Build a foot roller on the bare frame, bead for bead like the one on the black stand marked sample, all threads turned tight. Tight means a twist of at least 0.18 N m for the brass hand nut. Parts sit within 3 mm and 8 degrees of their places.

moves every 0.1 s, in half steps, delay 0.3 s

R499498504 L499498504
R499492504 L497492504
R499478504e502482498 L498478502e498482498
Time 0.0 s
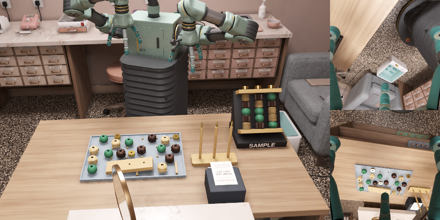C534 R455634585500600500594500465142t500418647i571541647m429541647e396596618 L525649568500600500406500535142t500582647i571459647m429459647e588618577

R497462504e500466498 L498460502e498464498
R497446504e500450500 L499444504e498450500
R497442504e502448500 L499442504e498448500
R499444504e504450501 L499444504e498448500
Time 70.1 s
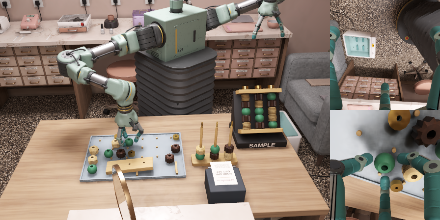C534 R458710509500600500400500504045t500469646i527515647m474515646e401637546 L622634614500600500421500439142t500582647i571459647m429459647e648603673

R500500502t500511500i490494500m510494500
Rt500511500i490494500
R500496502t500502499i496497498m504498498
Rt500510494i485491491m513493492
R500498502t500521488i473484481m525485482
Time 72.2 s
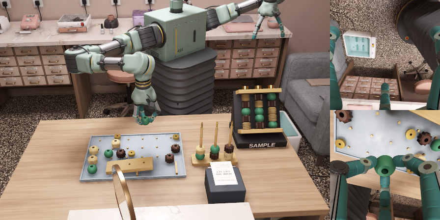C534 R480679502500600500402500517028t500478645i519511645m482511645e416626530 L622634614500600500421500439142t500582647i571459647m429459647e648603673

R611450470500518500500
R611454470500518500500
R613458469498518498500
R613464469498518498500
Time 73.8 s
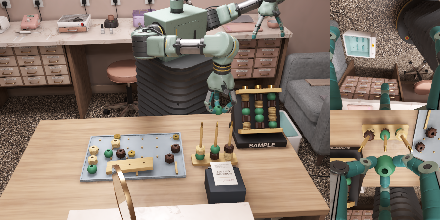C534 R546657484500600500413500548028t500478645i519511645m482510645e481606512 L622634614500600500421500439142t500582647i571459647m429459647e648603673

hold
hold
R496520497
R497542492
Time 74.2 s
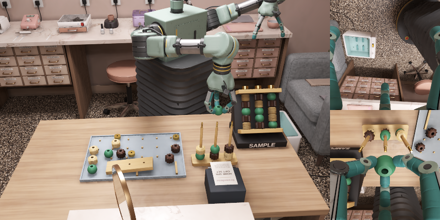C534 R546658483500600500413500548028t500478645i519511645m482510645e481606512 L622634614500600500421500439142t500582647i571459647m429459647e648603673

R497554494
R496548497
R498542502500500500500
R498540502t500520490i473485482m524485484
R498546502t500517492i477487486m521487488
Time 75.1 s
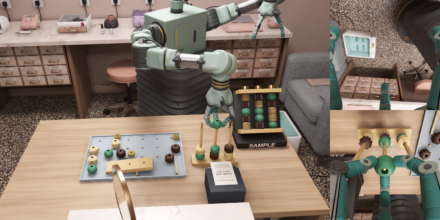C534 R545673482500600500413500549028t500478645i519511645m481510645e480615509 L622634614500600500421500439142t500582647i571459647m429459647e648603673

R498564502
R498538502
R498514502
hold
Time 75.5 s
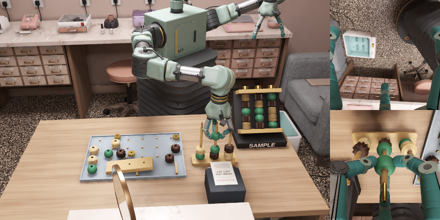C534 R545687482500600500413499548028t500477645i519511645m481510645e480623508 L622634614500600500421500439142t500582647i571459647m429459647e648603673

hold
hold
Rt500509496i488493494m511493494
R498494502t500499500i499500500m501500500
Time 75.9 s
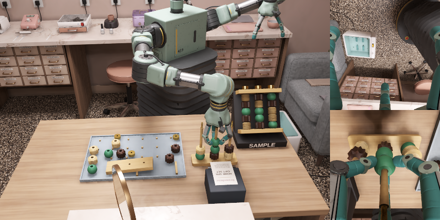C534 R545692482500600500413500548028t500477645i519511645m481510645e480626508 L622634614500600500421500439142t500582647i571459647m429459647e648603673

Rt500499500i501501500m499501500
R500492502t500498500i502501500m498501500
R500490502t500497500i503502500m497502500
R498482502i504502500m496503500
R498458502t500497501i504502501m496503501
R498428502t500497501i503502501m497502501
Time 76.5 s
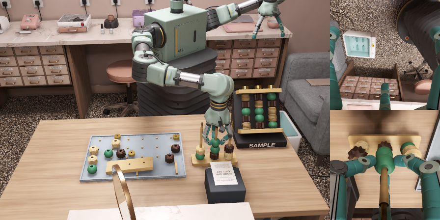C534 R545692482500600500413500548032t500475645i521512646m479511645e480626508 L622634614500600500421500439142t500582647i571459647m429459647e648603673

R500400502t500497501m497502501
R496386503i502501500
R488386502500498500500
R472398498500494500500
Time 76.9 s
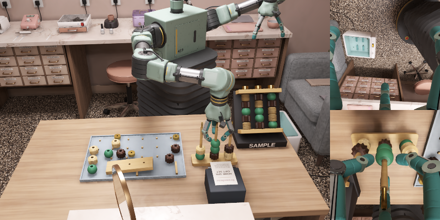C534 R545685482500600500413500548041t500471646i525514646m475514646e480622508 L622634614500600500421500439142t500582647i571459647m429459647e648603673

R438430494500490500500
R406460492502486500500
R384492491502482500500
R381508488500480500500
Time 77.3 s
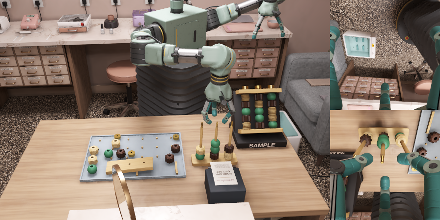C534 R544665482500600500412500547045t500470646i527515646m473515647e479610510 L622634614500600500421500439142t500582647i571459647m429459647e648603673

R381520488500478500500
R382524488500478502500
R382530490500478502500
R384532491500476500500
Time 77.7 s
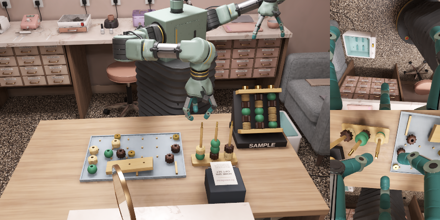C534 R524661480500600500407500537045t500470646i527515646m473515647e461608512 L622634614500600500421500439142t500582647i571459647m429459647e648603673

R384536491500474500500
R384536491500474500500
R386538489500476502500
R388540491500476502500
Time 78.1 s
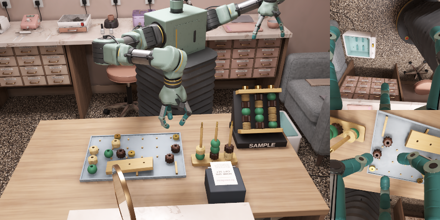C534 R502667477500600500403500523045t500470646i527515646m473515647e443613516 L622634614500600500421500439142t500582647i571459647m429459647e648603673

R388542491500474502500
R388542491500474500500
R388542489500476500500
R388542489500476500500
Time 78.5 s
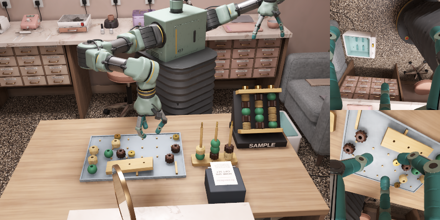C534 R480674475500600500400500506045t500470646i527515646m473516647e428619522 L622634614500600500421500439142t500582647i571459647m429459647e648603673

R388544491500478500500
R390546491500478502500
R390546491500480502500
R392546492500482502500
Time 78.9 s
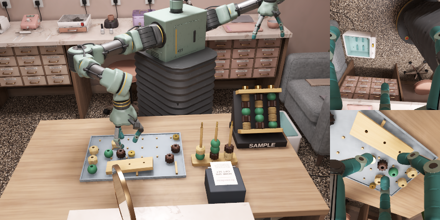C534 R459683472500600501401500489045t500470646i527515646m473516647e417625529 L622634614500600500421500439142t500582647i571459647m429459647e648603673

R400542493498486500500
R416536495498488500500
R448522497
hold
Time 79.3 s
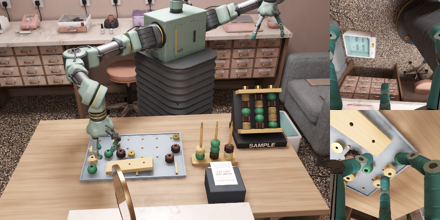C534 R438693470500600501403500476045t500470646i527515646m473516647e410630535 L622634614500600500421500439142t500582647i571459647m429459647e648603673

R498498502
hold
hold
hold
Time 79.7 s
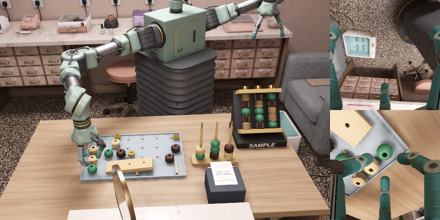C534 R426698469500600500404500471045t500470646i527515646m473516647e408632537 L622634614500600500421500439142t500582647i571459647m429459647e648603673

hold
R501494504
hold
hold
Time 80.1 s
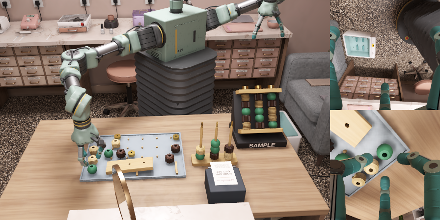C534 R426698469500600500404500471045t500470646i527515646m473516647e408632537 L622634614500600500421500439142t500582647i571459647m429459647e648603673

hold
R502514502
R502532502t500504499i495497499m505497499
R500544502t500501500i499499500m501499500
R500544502t500505499i494497498m506496498
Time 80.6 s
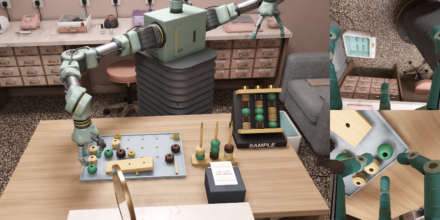C534 R426698469500600500404500471045t500470646i527515646m473516647e408632537 L622634614500600500421500439142t500582647i571459647m429459647e648603673

R500542502t500499501i501501501m499501501
R502536502
R502520502
Rt500499500
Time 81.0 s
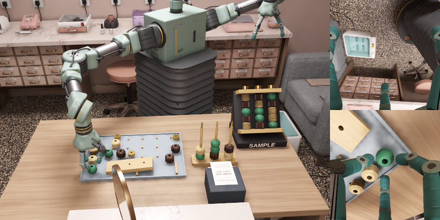C534 R426705469500600501404500471039t500472646i524514646m476514646e409633536 L622634614500600500421500439142t500582647i571459647m429459647e648603673

hold
hold
R500498502t500505500i495497500m505497500
hold
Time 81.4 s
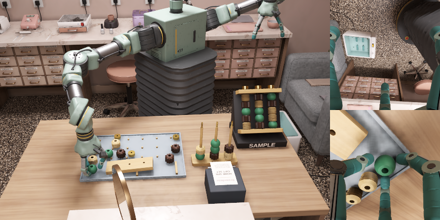C534 R427711469500600500404500471042t500471647i525515647m475515647e410633535 L622634614500600500421500439142t500582647i571459647m429459647e648603673

Rt500505500i495497500m505497500
R499494504t500501499m502498499
R499496504t500512495i485491492m515491492
Rt500522489i473484482m528484482
R500496502500498500500t500529484i466480474m535480475
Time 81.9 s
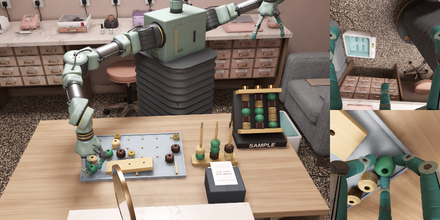C534 R427711469500600500404500471034t500475647i521513647m479513647e410633535 L622634614500600500421500439142t500582647i571459647m429459647e648603673

R502494502t500529484m534481475
R502488502i467480475
R502478502t500529484
R502452502m532480476
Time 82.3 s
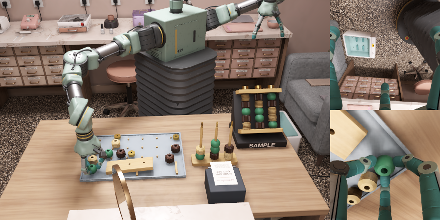C534 R426711469500600500404500471028t500477646i519511646m482511645e410633535 L622634614500600500421500439142t500582647i571459647m429459647e648603673

R505428505500502500500
R527410506500506500500
R553406509500508500500
R577412510500510502500
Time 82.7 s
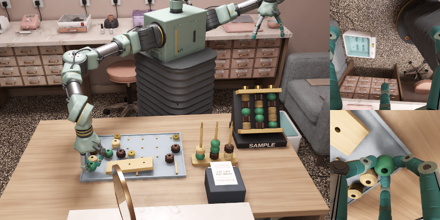C534 R427706469500600500404500470028t500477646i519511646m482511645e409633536 L622634614500600500421500439142t500582647i571459647m429459647e648603673

R593422512500512502500
R601432513500514500500
R605438516500514500500
R607444516502516500500
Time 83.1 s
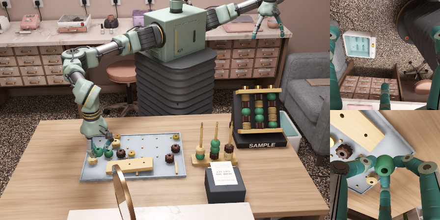C534 R437689470500600500403500476028t500477646i519512646m482511645e409631536 L622634614500600500421500439142t500582647i571459647m429459647e648603673

R609448514502516500500e549464462
R609452514500516498500e554460461
R611452515500516498500i468478475
R613456517500516500500
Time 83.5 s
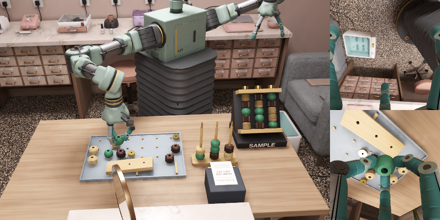C534 R457678472499600500401499486028t500477646i519512646m482511645e415627530 L622634614500600500421500439142t500582647i571459647m429459647e648603673

R613458517500518500500
R613460515500518500500
R613462515500518498500
R615464515500516498500
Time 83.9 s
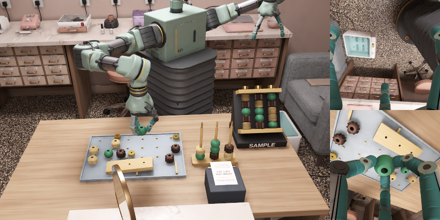C534 R479670475499600500400499496028t500477646i519511646m482511645e426620523 L622634614500600500421500439142t500582647i571459647m429459647e648603673

R615466515500516500500
R615468515500516500500
R615470517500518500500
R615472517498516498500
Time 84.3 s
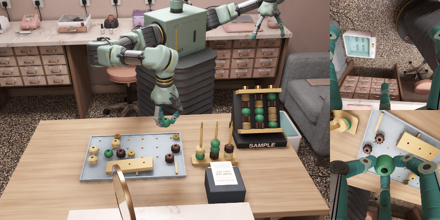C534 R501664477500600501400500508028t500477646i519511646m482511645e440614517 L622634614500600500421500439142t500582647i571459647m429459647e648603673

R615474517498516498500
R615478515500514500500
R617482516500514500500
R617486516500512500500
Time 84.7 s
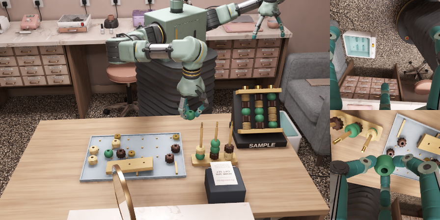C534 R523658480500600500402500519028t500477646i519511646m482511645e458610512 L622634614500600500421500439142t500582647i571459647m429459647e648603673

R615492515498512498500m531479476
R601502513498510498500
R581508511498508498500
R547508508
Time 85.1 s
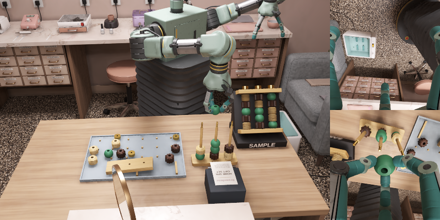C534 R545656483499600501404499528028t500477646i519511646m482511645e479607511 L622634614500600500421500439142t500582647i571459647m429459647e648603673

hold
R500498502500500500500
hold
hold
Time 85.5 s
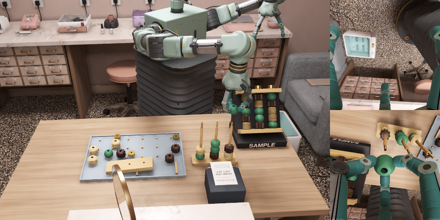C534 R560658485500600500405500532028t500477646i519511646m482511645e495608513 L622634614500600500421500439142t500582647i571459647m429459647e648603673

hold
hold
hold
R494498501t500529483i468477475
hold
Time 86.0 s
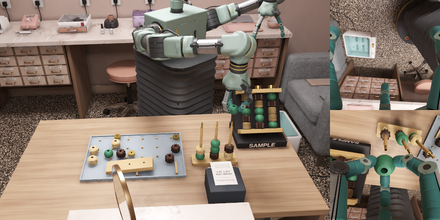C534 R560657485499600501405499532028t500477646i519511646m482511645e496608513 L622634614500600500421500439142t500582647i571459647m429459647e648603673

hold
hold
R497520494
R497542490
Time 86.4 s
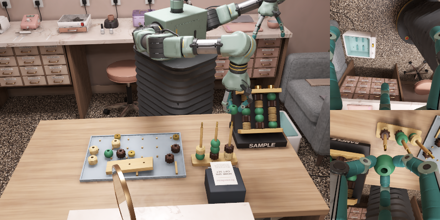C534 R559658484499600500405499532028t500477646i519511646m482511645e495608513 L622634614500600500421500439142t500582647i571459647m429459647e648603673

R497552490
R499546496
R498542502498500498500
R497542504
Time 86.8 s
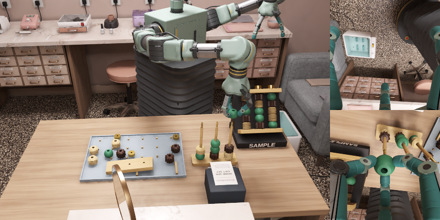C534 R559663483499600501405499532028t500477646i519511646m482511645e496610513 L622634614500600500421500439142t500582647i571459647m429459647e648603673

R496548503
R498554502
R498568502
R498576502
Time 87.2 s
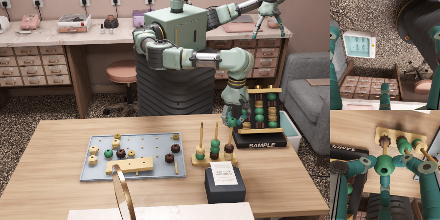C534 R559672483500600500405500532028t500477646i519511646m482511645e494616511 L622634614500600500421500439142t500582647i571459647m429459647e648603673

R498576502t500530483i469477475m530479477
R498564502
R498540502
hold
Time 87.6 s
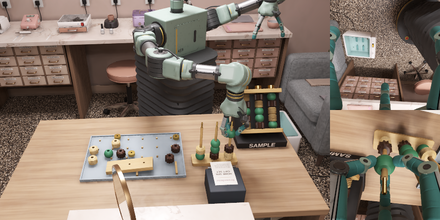C534 R559685483500600500405500532028t500477646i519511646m482511645e494623510 L622634614500600500421500439142t500582647i571459647m429459647e648603673

hold
hold
Rt500516493i483487490m517488491
R498494502t500499500i499500500m501500500
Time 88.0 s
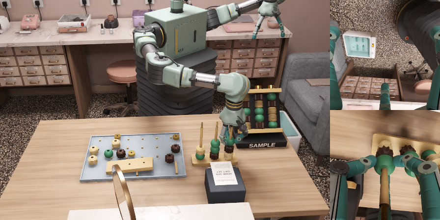C534 R559692483500600500405500532028t500477646i519511646m482511645e494629510 L622634614500600500421500439142t500582647i571459647m429459647e648603673

R498492502t500499500i501501500m499501500
R498492502t500498500i502501500m498501500
R498490502t500497499i503501499m497501499
R498482502t500496500i505503500m495503500
R498456502m495503500
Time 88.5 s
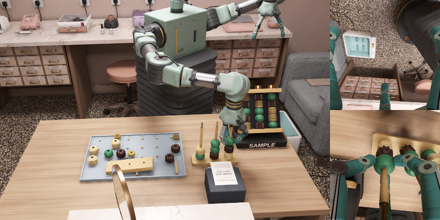C534 R559692483500600500405500532032t500474646i521512646m480512646e494629510 L622634614500600500421500439142t500582647i571459647m429459647e648603673

R498428502t500498501i503502501m496502501
R498402502t500498501i502501501m497501501
R496388503
R485386506500502500500m499501500
